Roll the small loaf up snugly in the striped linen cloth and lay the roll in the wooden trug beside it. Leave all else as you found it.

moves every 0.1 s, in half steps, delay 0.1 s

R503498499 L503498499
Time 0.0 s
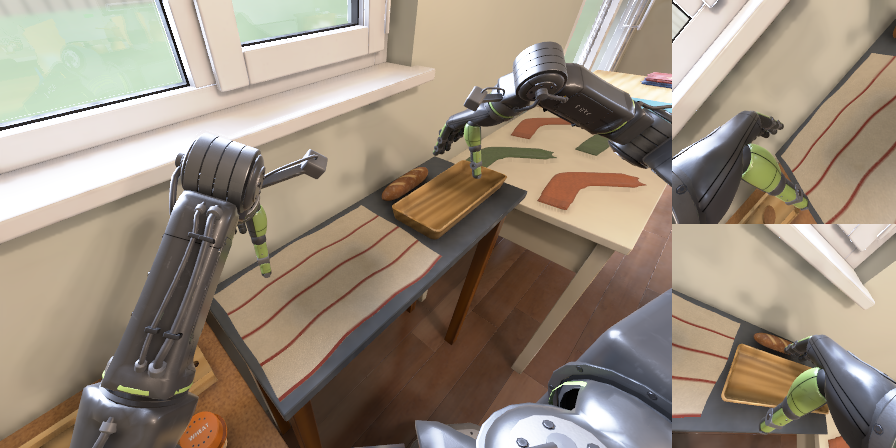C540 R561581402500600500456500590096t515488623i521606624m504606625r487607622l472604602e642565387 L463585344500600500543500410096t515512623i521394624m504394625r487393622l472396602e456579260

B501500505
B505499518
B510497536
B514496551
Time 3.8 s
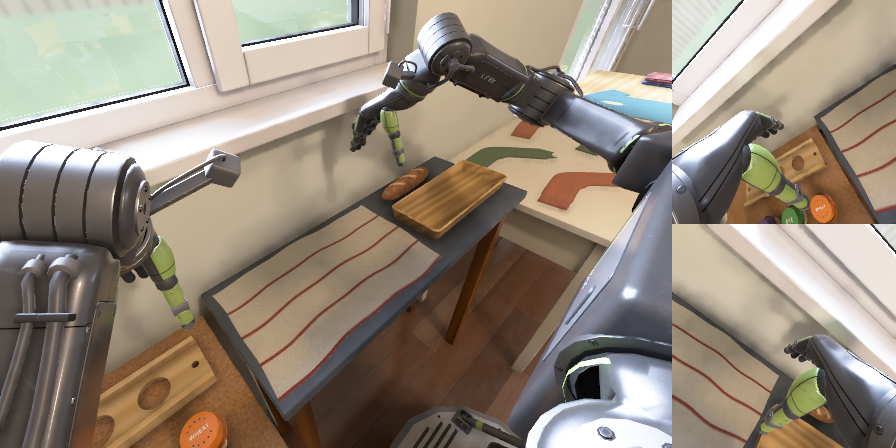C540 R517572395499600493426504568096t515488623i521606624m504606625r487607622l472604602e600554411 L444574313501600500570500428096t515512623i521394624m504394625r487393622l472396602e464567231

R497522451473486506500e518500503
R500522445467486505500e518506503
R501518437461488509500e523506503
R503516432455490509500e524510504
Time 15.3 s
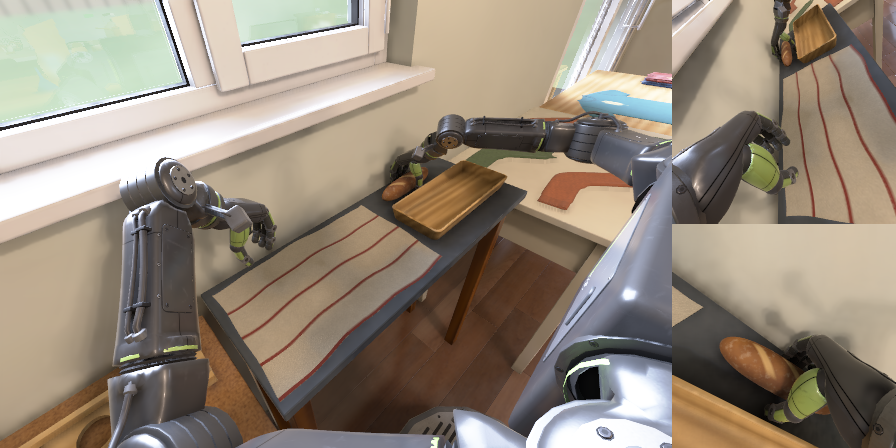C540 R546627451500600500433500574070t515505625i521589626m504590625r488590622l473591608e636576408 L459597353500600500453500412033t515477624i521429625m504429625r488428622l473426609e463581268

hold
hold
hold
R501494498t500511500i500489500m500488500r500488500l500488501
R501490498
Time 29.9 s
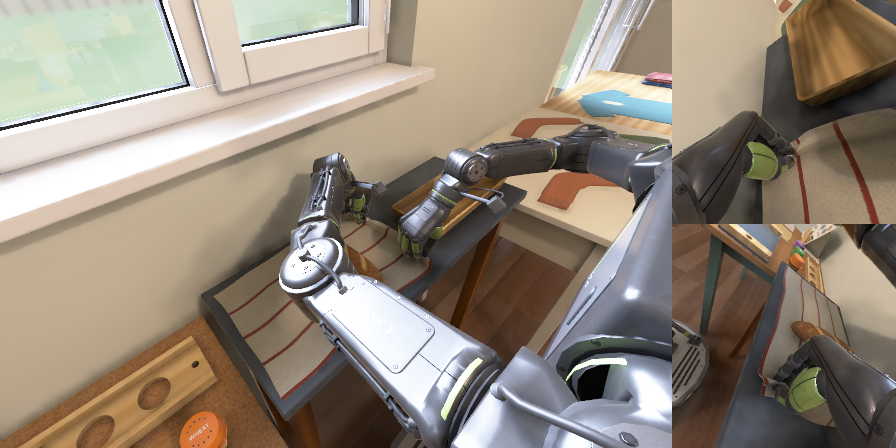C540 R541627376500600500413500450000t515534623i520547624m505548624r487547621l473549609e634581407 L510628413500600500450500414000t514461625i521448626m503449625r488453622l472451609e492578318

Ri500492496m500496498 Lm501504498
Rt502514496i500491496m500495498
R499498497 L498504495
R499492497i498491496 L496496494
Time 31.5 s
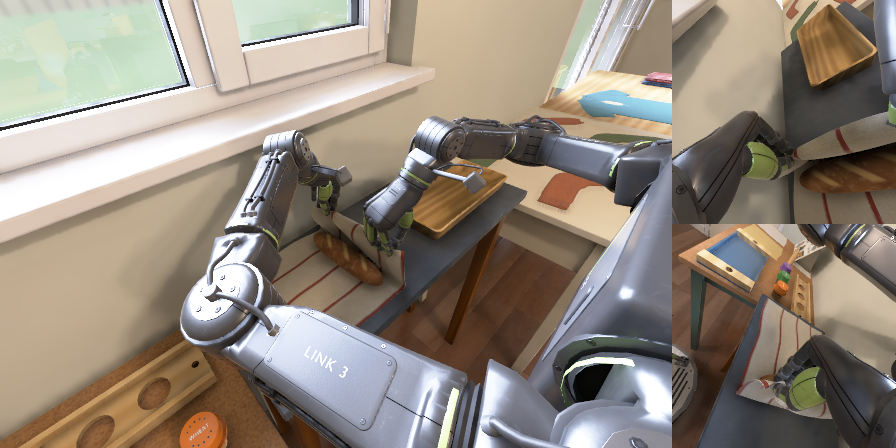C540 R519605358500600500413500450000t514535624i520547625m503546625r487547621l473549609e604577409 L489606394496600506450503414000t514461625i521448626m504449625r488453622l472451609e472568299

R455518457 L455518459
R463526464 L462526466
R473532473 L473532473
R478538480 L481536479
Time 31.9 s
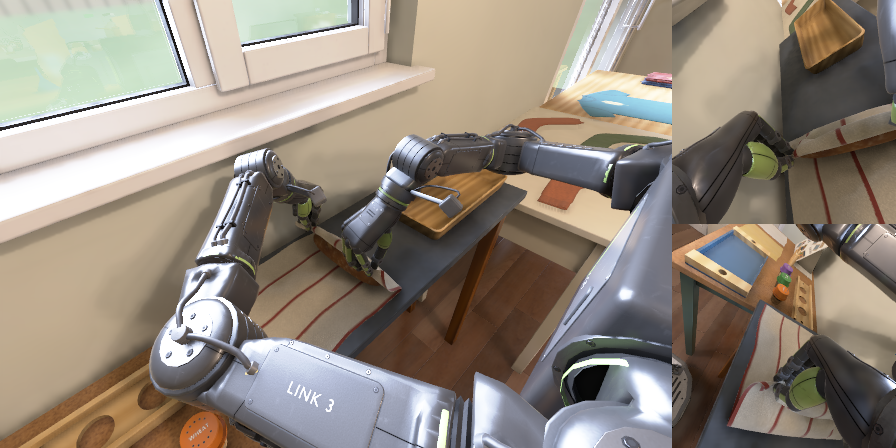C540 R509611349500600500413500450000t514535624i520547625m503546625r487547621l473549609e589580404 L478612385496600506450503414000t514461625i521448626m504449625r488453622l472451609e467572288

R485536485 L485536485
R491534490e494512493 L491534492
R496526494 L494526493
R499518497 L498518495
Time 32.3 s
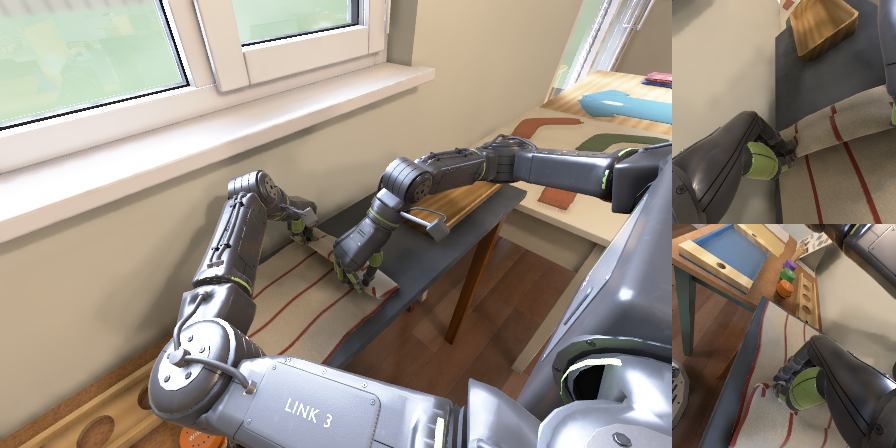C540 R506618347500600500413500450000t514535624i520547625m503546625r487547621l473549609e587584403 L476619383496600505450503414000t514461625i521448626m504449625r488453622l472451609e467576286

R501508498 L499508497
R503502499
hold
L503498499
hold
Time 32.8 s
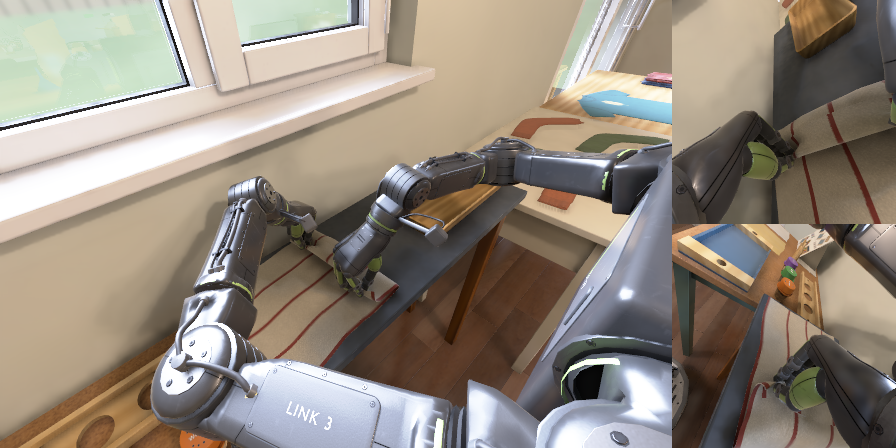C540 R506620347500600500413500450000t514535624i520547625m503546625r487547621l473549609e588584402 L475621383496600505450503414000t514461625i521448626m504449625r488453622l472451609e467577286

hold
hold
R503498499 L503498499
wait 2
R503496499t502513496i500493497m501499499r500502501l499502500 Lt503483493i499510496m501502498r500498500l500498500
Rt501503499i501506501m500510501r500509501l498511501 L502496501t502496497i500499499m500493500r500493500l498492501
R501494498t501492501i501518502m500524503r499519501l498519501 L502494501t501512500i500486500m500483501r499483501l499481501
R501492498t501488501i500523502m500526503r500520500l500519500 L501492498t501517500i500482499m500486500r500481500l500480500
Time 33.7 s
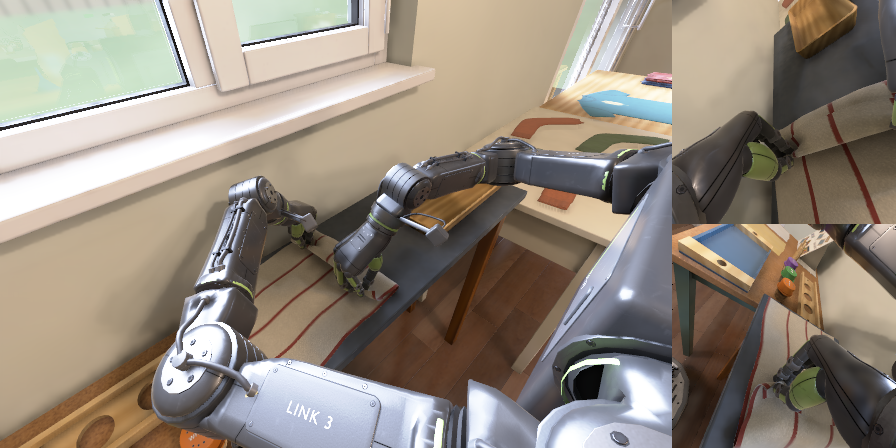C540 R506619347500600500413500450000t514535624i521548625m504551625r487552622l471555610e588584402 L476621383496600505450503414000t514460624i521446626m504445625r488449622l471446610e467577286

R494488493t501487501i500520500m500516500r500515500l501511499 L496490494t500519501i500482499m500487500r500487500
R487484486t500493500i500511499m500505498r501508499l501507499 L490486487t500510500m500493500r501492499l501492499
R471478470i500504499l501505499 L480480476t500503500i500496500r500494500
R458476456 L468476464l501498500
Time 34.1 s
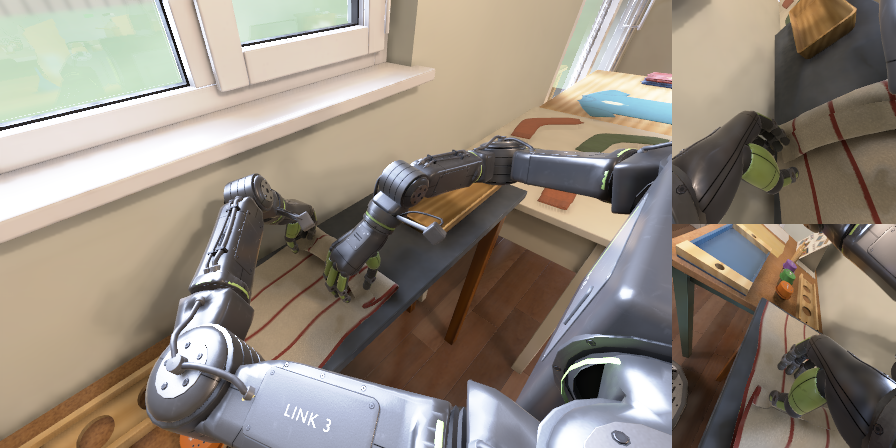C540 R502616344500600500413500450033t515523624i521571626m504571626r488571621l472572609e582583401 L473618381496600505450503414035t515478624i521427625m504429625r488431622l472427609e466576284

R447486440r500501500 L459480449i500501500e483486458
R440498428 L453490436i500501500
R436508420 L450500428498500499500
R436512420500502500500 L448508423
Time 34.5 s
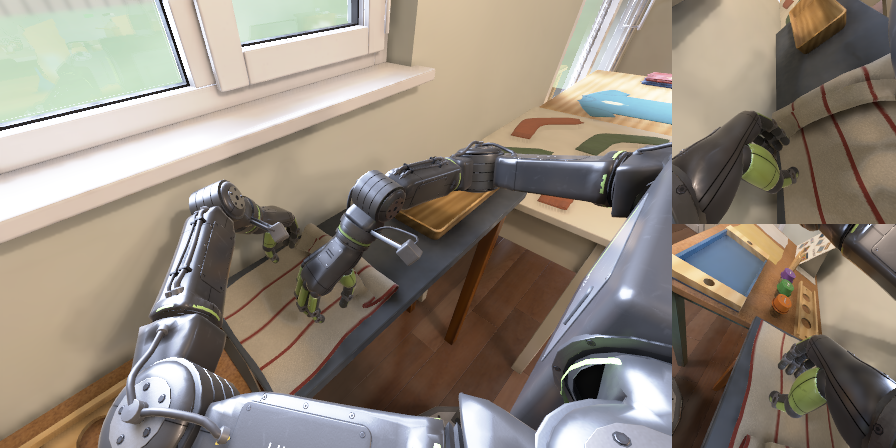C540 R489616329501600500413501450034t515522624i521571625m504571626r488572621l473574609e566582390 L462616368496600505450503413034t515478624i521428625m504429625r487428622l473426609e462574272

R440516426e435486439 L448510423
R449522437e444464452 L452512429498500499500
R457526453e458466460 L456518440496502498500
R464528467e469490461 L460522452494502498500
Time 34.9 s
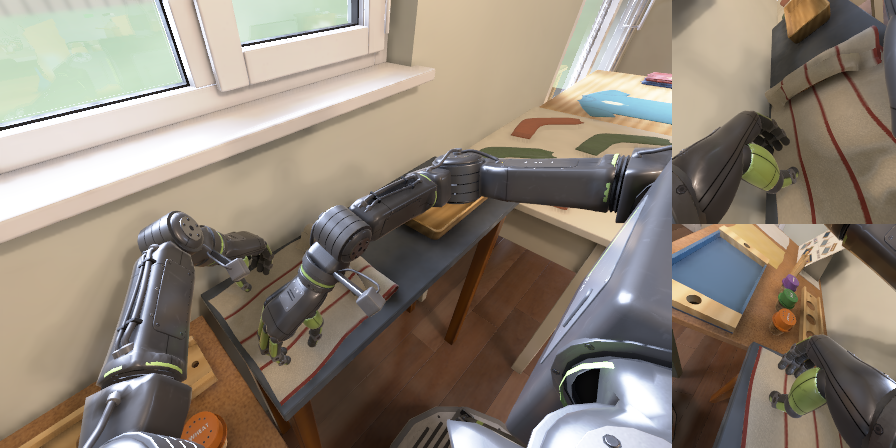C540 R477621315501600500413501451034t515522624i521571625m504571626r488572621l473574609e554577378 L450619352497600504449502414034t515478624i521428625m504429625r487428622l473426609e461575260

R476524479 L466526463494500498500
R487516486 L471526472494500498500
L479518482496500498500
R501500498 L490510489498500499500
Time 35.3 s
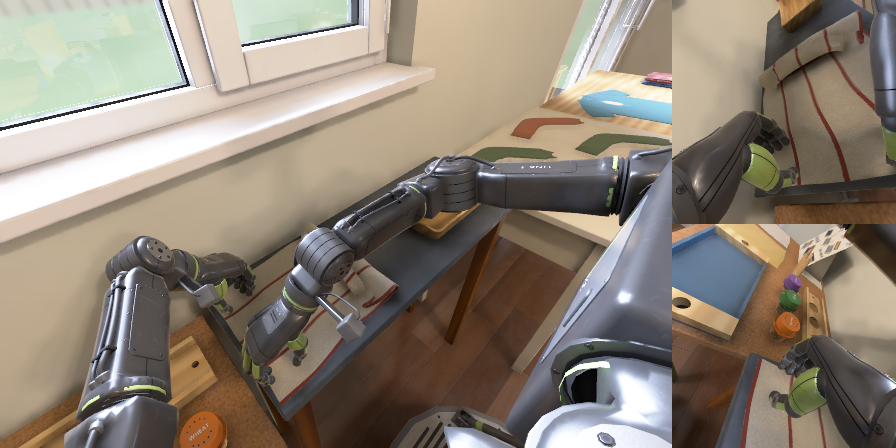C540 R472625312501600500413501451034t515522624i521571625m504571626r488572621l473574609e551578374 L444625346499600501449500414034t515478624i521428625m504429625r487428622l473426609e461577258

L496504494
hold
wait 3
L504496502
hold
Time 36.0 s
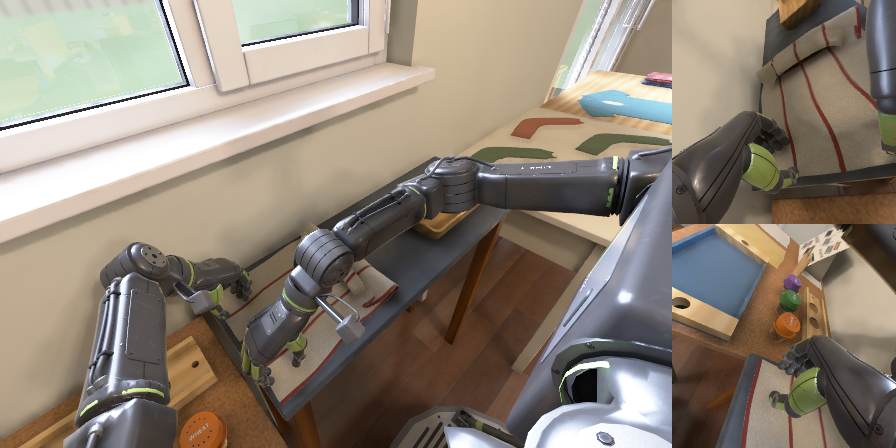C540 R472625312501600500413500451034t515522624i521571625m504571626r488572621l473574609e551578373 L443626345499600500449500414034t515478624i521428625m504429625r487428622l473426609e461577258

L504496502
hold
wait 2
R506498501 L501496507498500499500
R511498500501498503500 L499496517
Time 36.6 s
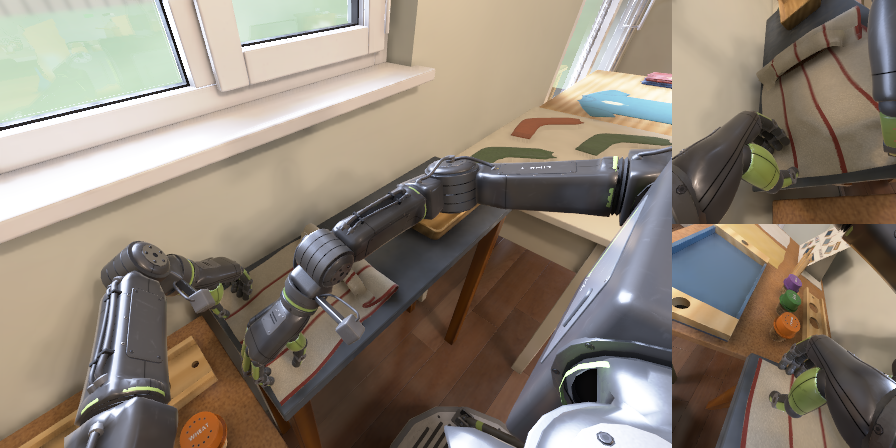C540 R472625312501600500413500451034t515522624i521571625m504571626r488572621l473574609e551578374 L443626345499600500449500414034t515478624i521428625m504429625r487428622l473426609e461577260

R511498500 L498496521
R510496502 L498498519500498500500
L500498511
L501496503
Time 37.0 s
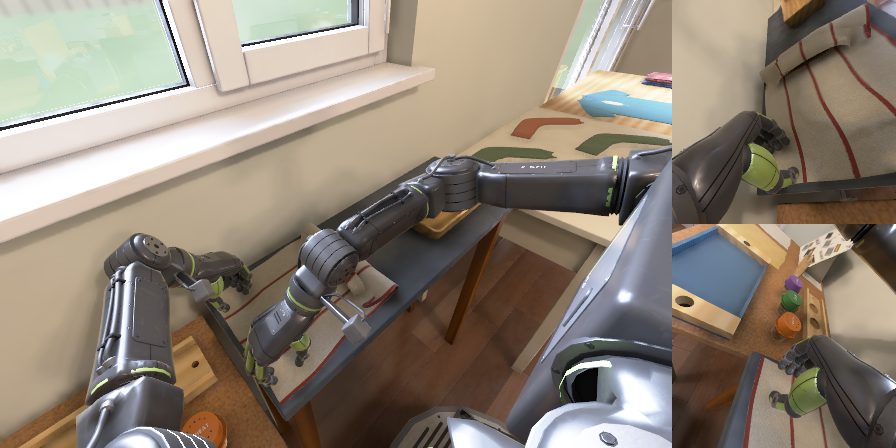C540 R474625312500600500413500450034t515522624i521571625m504571626r488572621l473574609e552578375 L442626349500600500450500413034t515478624i521428625m504429625r487428622l473426609e462577264

R503498497
hold
hold
hold
